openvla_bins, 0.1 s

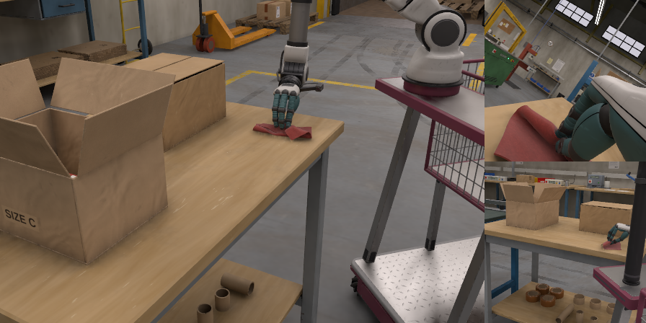R 119 -99 1335, -15 96 -25, -19 -27 -94, 0, tips 12 36 124, 19 47 124, 4 47 125, -12 47 122. Camera 1299, -1 -91 -42

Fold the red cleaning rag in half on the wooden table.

127 126 128 128 122 122 1 128 128 128 128 128 128 128 128 128 128 128 128
